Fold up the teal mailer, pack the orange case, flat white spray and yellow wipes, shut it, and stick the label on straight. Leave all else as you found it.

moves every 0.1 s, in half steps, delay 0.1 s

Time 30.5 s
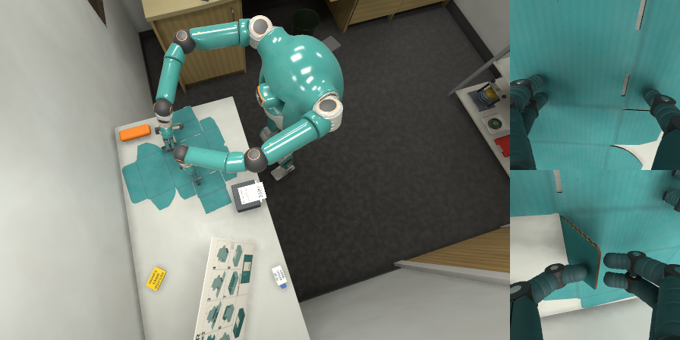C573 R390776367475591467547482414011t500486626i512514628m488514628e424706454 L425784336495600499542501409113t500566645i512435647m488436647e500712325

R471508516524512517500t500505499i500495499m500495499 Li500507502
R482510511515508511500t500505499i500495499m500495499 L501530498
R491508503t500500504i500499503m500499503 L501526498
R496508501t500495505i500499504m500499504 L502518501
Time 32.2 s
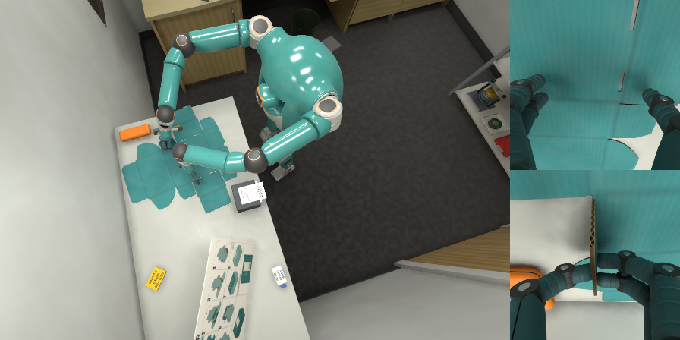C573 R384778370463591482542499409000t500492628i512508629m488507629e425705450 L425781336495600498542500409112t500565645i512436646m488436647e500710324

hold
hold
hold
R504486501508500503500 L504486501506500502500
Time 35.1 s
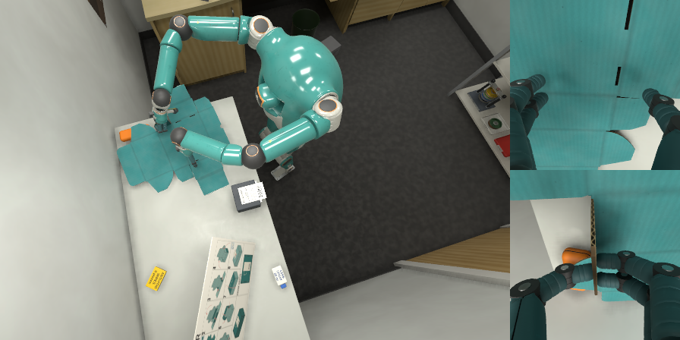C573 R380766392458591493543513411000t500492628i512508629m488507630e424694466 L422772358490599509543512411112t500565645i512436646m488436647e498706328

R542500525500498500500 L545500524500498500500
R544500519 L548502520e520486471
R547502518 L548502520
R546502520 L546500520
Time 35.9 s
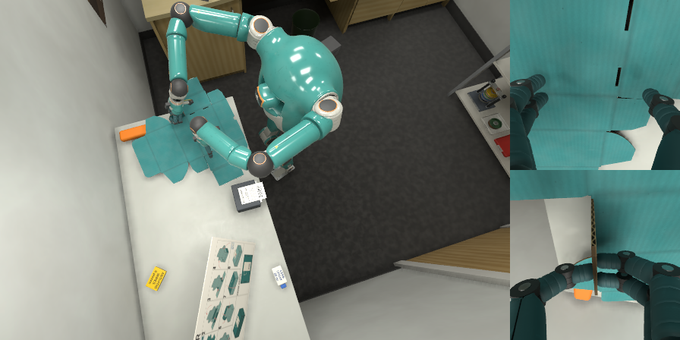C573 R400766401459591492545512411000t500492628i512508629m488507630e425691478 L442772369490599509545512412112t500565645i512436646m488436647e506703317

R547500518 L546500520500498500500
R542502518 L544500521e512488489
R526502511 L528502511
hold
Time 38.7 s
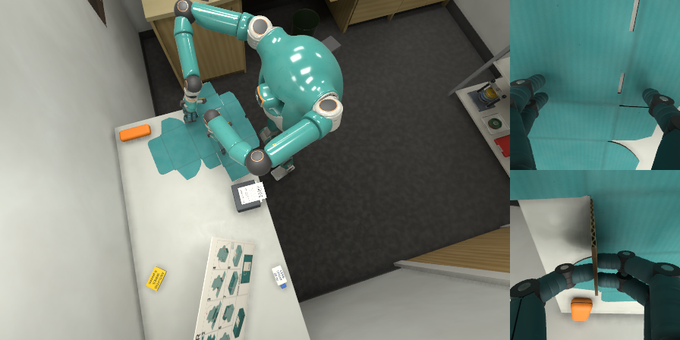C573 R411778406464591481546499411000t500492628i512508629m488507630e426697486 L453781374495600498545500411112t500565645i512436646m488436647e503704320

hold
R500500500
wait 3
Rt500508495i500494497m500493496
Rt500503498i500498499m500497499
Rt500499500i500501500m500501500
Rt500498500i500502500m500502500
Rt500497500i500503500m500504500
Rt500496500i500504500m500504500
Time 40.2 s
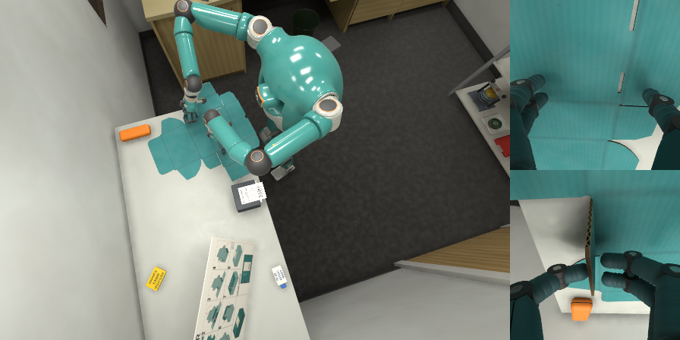C573 R411778406463591481546499411015t500483629i512515630m488516630e426697486 L453781374495600498545500411112t500565645i512436646m488436647e503704320

Ri500501500
Ri500501500
Rt500496500i500504500m500503500
R502504501t500488500i500512500m500512500
R502502501501500498500t500488501i500512500m500512500
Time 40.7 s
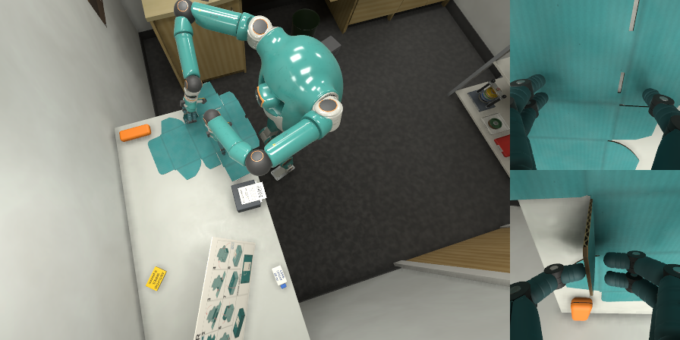C573 R411778406463591481546499411019t500481629i512517630m488518631e426697486 L453781374495600498545500411112t500565645i512436646m488436647e503704320

R502478501t500491501
R500450500i500505500
R500440500t500498500
R500444500
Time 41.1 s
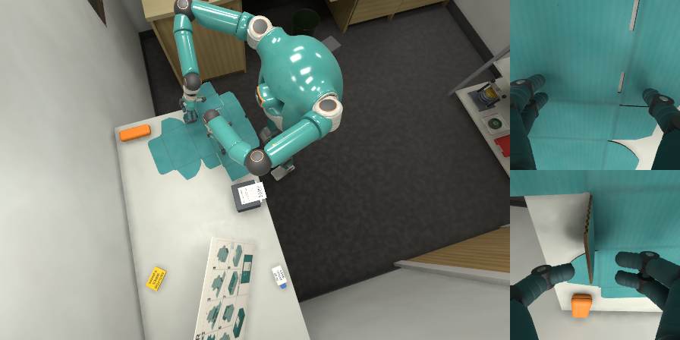C573 R411771407464591481546499411043t500469630i512529631m488529631e427693488 L453781374495600498545500411112t500565645i512436646m488436647e503704320

R499466502
R500488500
hold
hold
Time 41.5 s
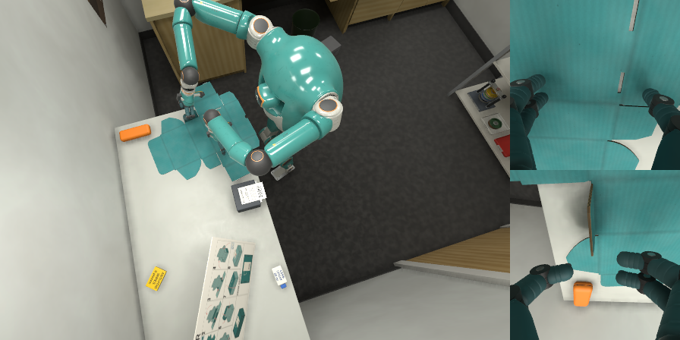C573 R411765407464591481546499411044t500469630i512530631m488530631e428691489 L453781374495600498545500411112t500565645i512436646m488436647e503704320

R498500499 L501500498
R497500497 L499500496
R496500492 L498500493 B498499498
R496500488 L497500491 B496499497
R494500485 L496500488500498500500 B494498496
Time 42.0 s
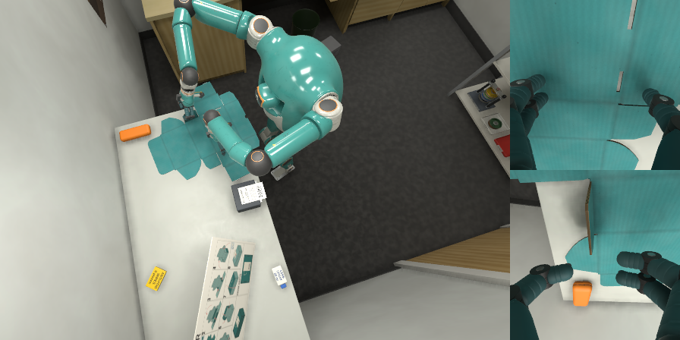C573 R411765406464591481545499411044t500469630i512530631m488530631e428691489 L453781373495600498545500411112t500565645i512436646m488436647e504704320

R494500481500498500500 L495500484 B493498495
R491500476500496500500 L494500479500498500500 B492497494
R489500471 L492500474500496500500 B490497493
R488500466500496500500 L491500472500496500500 B489497492
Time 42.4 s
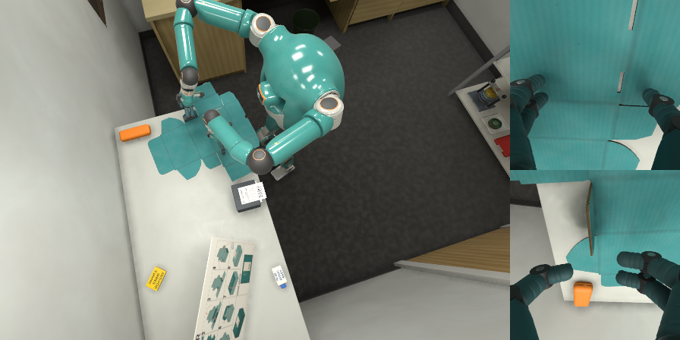C573 R411765406464592481545499411044t500469630i512530631m488530631e430692489 L453781374495600498545500411112t500565645i512436646m488436647e506704322

R489500465 L493500470500496500500 B488497491
R486498461499496502500 L490500467500496500500 B487496490
R484500459499496502500e494498462 L489500465500496500500 B486495490
R484500459500496500500 L489498465498496499500 B486495490
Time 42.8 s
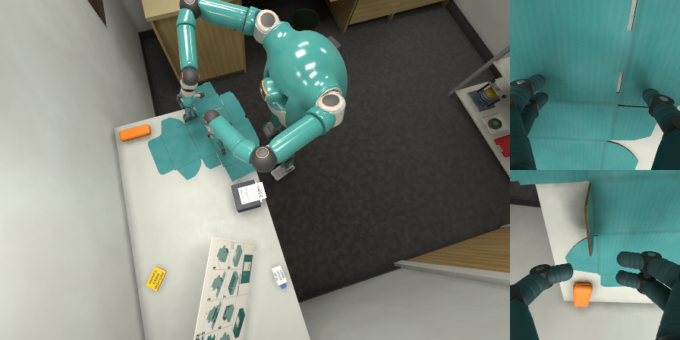C573 R411765406464591481545500411044t500469630i512530631m488530631e434692489 L453781374496600498545500411112t500565645i512436646m488436647e509704325

R485500457500496500500 L487498462498496499500 B485496489
R484498454500494500500 L488498460500496500500 B485496489
R484500453500494500500 L491500459500496500500 B485495489
R482500454 L488502460499494502500 B485495488
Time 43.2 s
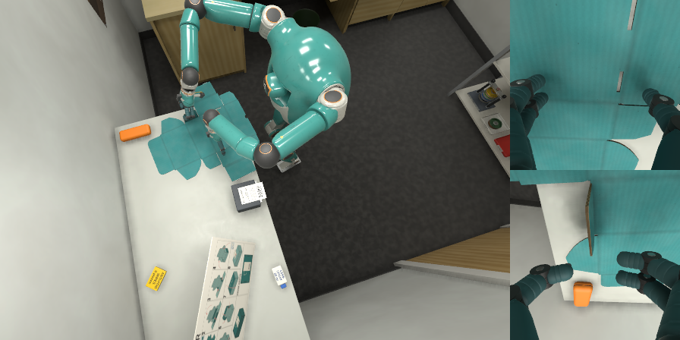C573 R411765406464592481546500411044t500469630i512530631m488530631e440694489 L453781373496600498545500411112t500565645i512436646m488436647e512705329

R481500456500496500500 L487502462 B484495488
R484500454500494500500 L487500462500496500500 B485495489
R486500455 L489498463500496500500e507494492 B485496490
R484500459499496502500 L489500463500496500500 B486496490
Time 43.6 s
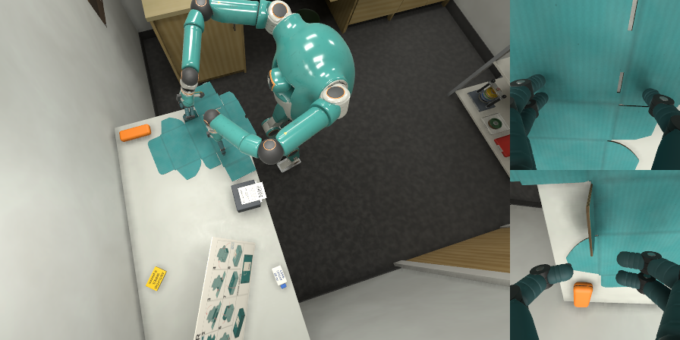C573 R411765406464592482546500411044t500469630i512530631m488530631e444695489 L453781374496600498545500411112t500565645i512436646m488436647e514705332

R486500459499496502500 L491500465500496500500 B487496490
R487500464500496500500 L489500469500496500500 B488496490
R487500468500496500500 L490500473500496500500 B489496491
R487500470 L492500474500496500500 B490497493
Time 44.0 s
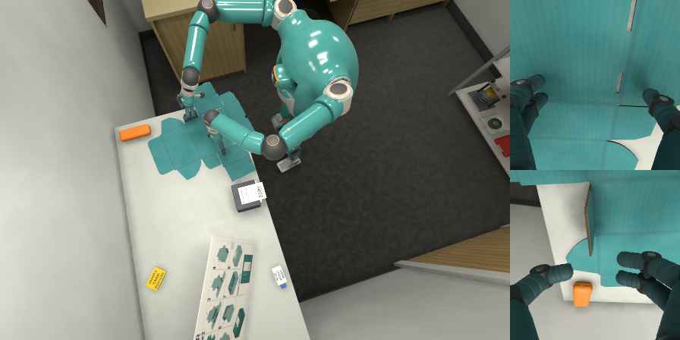C573 R411765407464592482545500411044t500469630i512530631m488530631e452698488 L453781374496600498545500411112t500565645i512436646m488436647e517705337

R490500473500498500500 L493500477 B491497494
R493500477500498500500 L494500479500498500500 B492498495
R493500483 L496500486 B494498495
R494502485498498499500 L497500491500498500500 B496499496
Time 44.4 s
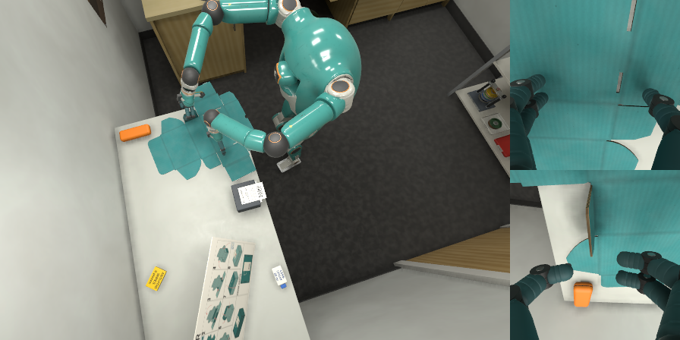C573 R412765407464592482545500411044t500469630i512530631m488530631e456699487 L454781374496600498545500411112t500565645i512436646m488436647e519705339

L496502492 B497499498
R497502495 L497502495
hold
hold
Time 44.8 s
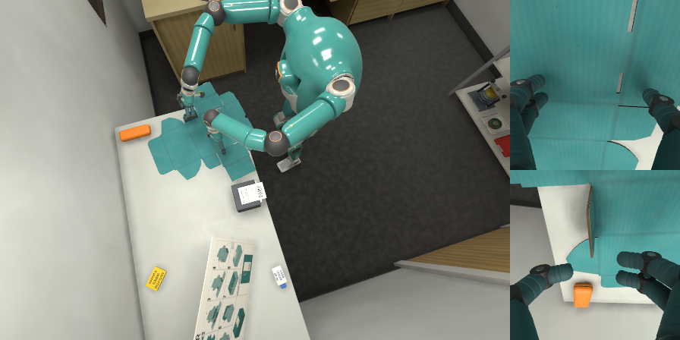C573 R412765407464592481545499411044t500469630i512530631m488530631e456700487 L454781374496600498545500411112t500565645i512436646m488436647e519705339

R500500500
hold
hold
R524498510494512492500t500499500i500501500m500501500 L500502500
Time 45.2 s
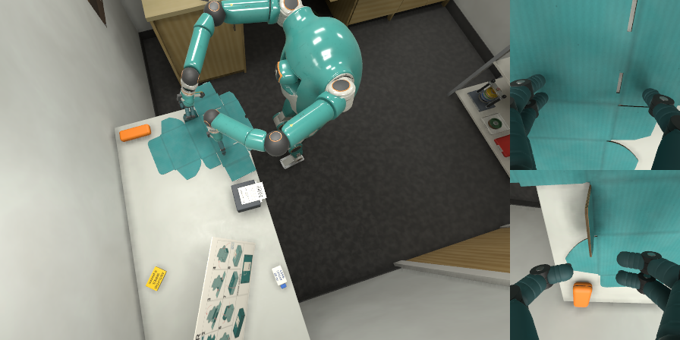C573 R412765407464591481545499411044t500469630i512530631m488530631e456700487 L453781374496600498545500411112t500565645i512436646m488436647e519705339

R547498518488524485500 L500504500
R554498522487528483500 L500504500
R554498522486530480500m500501500 L500504500
R554498520486530480500 L500504500
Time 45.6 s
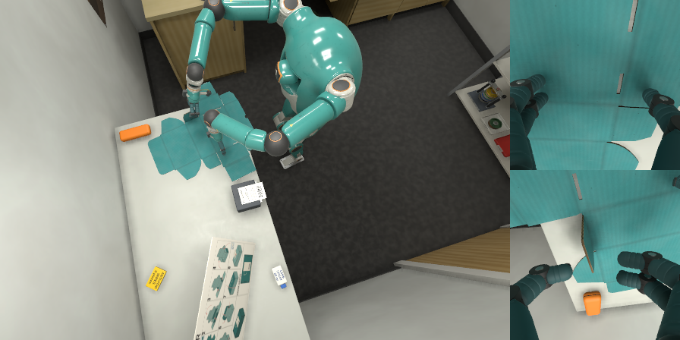C573 R421764410471593479529487405045t500468630i512531631m488530631e456699493 L453782374496600498545500411112t500565645i512436646m488436647e519706339

R554500520486528480500 L500504500
R554498522486528480500e501494540 L499504502
R554498522487528481500 L499504502
R554498520487528483500 L498504499
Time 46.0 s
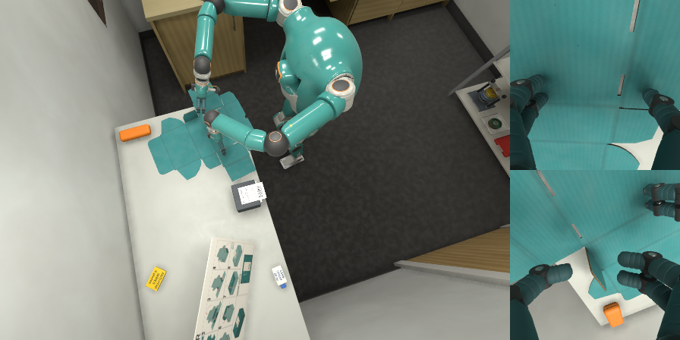C573 R435764415480594473501473404046t500468630i512531631m488531631e456698504 L453783374496600498545500411112t500565645i512436646m488436647e519706340

R554502520485528482500 L498504499
R552506520486530480500 L500504500
R551508519487530483500 L500504500
R549510517491532490500
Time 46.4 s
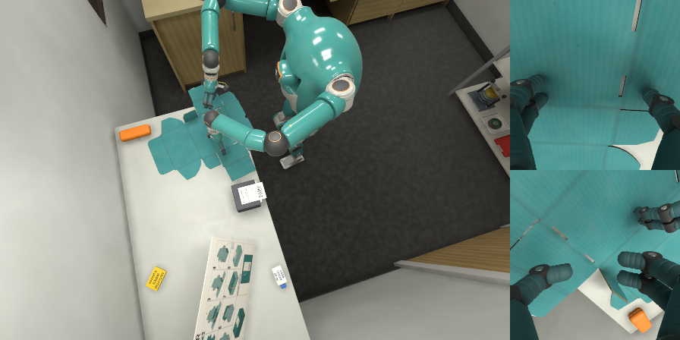C573 R447765420486593467476464410046t500468630i512531631m488531631e457700513 L453783374496600498545500411112t500565645i512436646m488436647e519707340

R547514516492534497500 L500506500
R548518514495536503500e500502500
R546520513495536503500e498504493 L498508499
R544520513495536503500 L498510499i500500501
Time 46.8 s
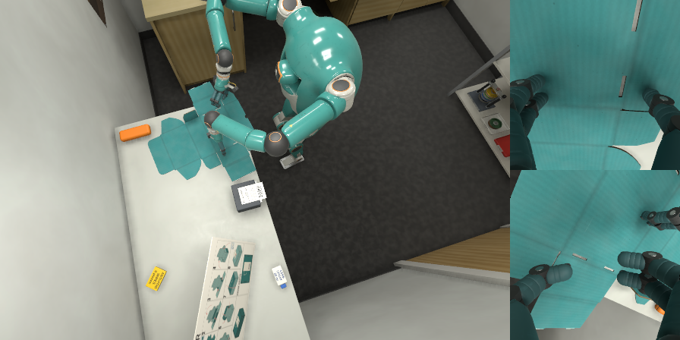C573 R457768423477592467453460421046t500468630i512531631m488531631e457701514 L453784374495600499545501411112t500565645i512436646m488436647e519707340

R544524513495536503500
R545524511495538503500 L498512499
R543524510495538503500 L498514499
R542524512495536503500 L498516499t500499501
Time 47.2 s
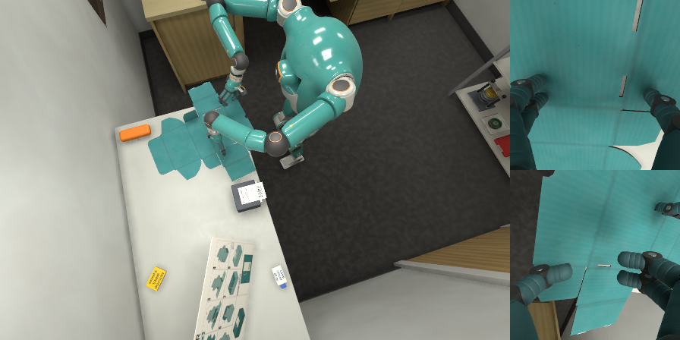C573 R467774426466590472434456439046t500468630i512531631m488531631e456707508 L453784374495600499545501411113t500566645i512437647m488436647e519707340

R542524512495536503500 L498518499
R537528508495534503500 L498520499i500499500
R528534505495528503500 L499522497t500498501i500498500
R514542503497516501500e502536475 L499524497
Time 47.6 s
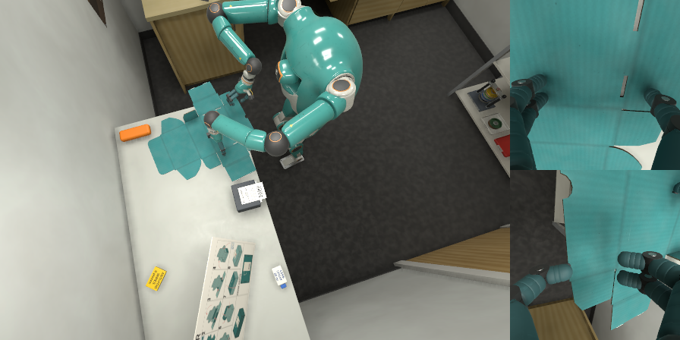C573 R476780428459588478422453458046t500468630i512531631m488531631e456716500 L453784374495600499545501411113t500567645i512437647m488436647e519708340

R502548501e503528491 L499526497t500497501i500497500
R485538493
R477524488 L499528497t500496501
R469512485 L499530497i500496500
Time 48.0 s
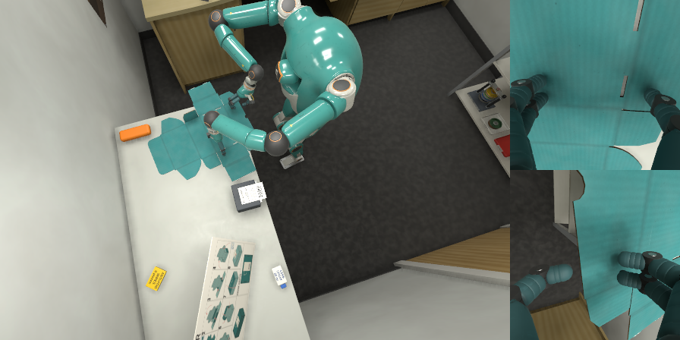C573 R474788428458588479421453460046t500468630i512531631m488531631e456721499 L453784374495600499545501411113t500567645i512437647m488436647e519708340

R469504485 L499532497497500501500
R478500490 Lt500496501
Lt500495501
Li500495500
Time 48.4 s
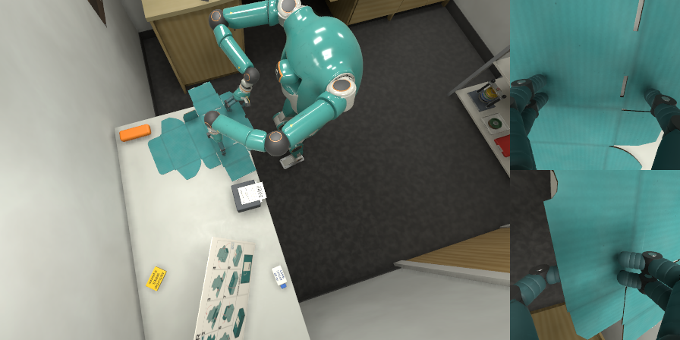C573 R470789426458588479421453460046t500468630i512531631m488531631e456720499 L453784374495600499545501411113t500567645i512437647m488436647e519708340

hold
Lt500494502
Li500495500
R494500498
R491500497 Lt500494502
hold
Lt500494502i500495500
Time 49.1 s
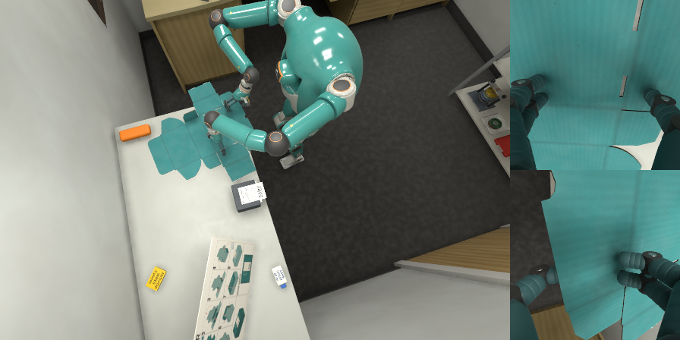C573 R470789425458588478421453460046t500468630i512531631m488531631e456720500 L453784374495600499545501411113t500566645i512437647m488436647e519708340

hold
Lt500493502i500494500
R496496499501500498500 Li500494499
R496482499501500496500
R492468497504500493500
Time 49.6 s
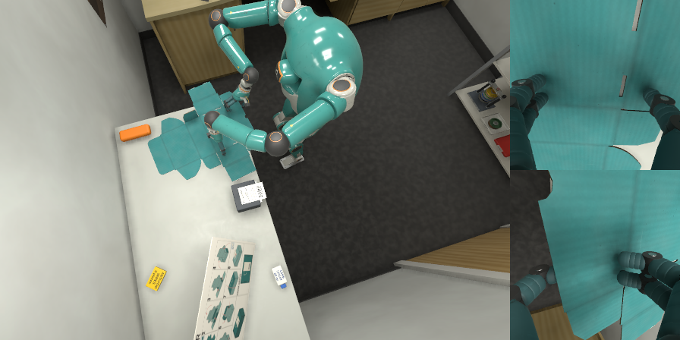C573 R470788426459589479421454460046t500468630i512531631m488531631e456719500 L453784374495600499545501411112t500566646i512436647m488436647e519708340

R485458495506500489500
R476452490506500489500t500501499 Li500495499
R467450485506500489500e498452499
R458454480506500489500t500504498 Li500497499
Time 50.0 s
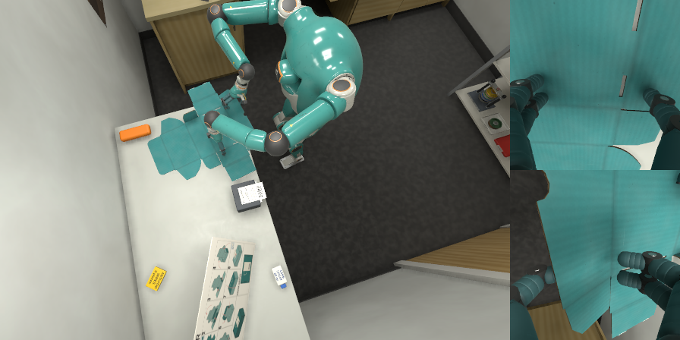C573 R467779424465592482418461458049t500465631i512531631m488531631e455711501 L453784374495600498546501411113t500566646i512434646m488436647e519708340

R449458475503500492500t500505498
R446468471501500496500 Li500499500
R441478469t500506498 Li500500501
R439488469499500504500 Lt500493502
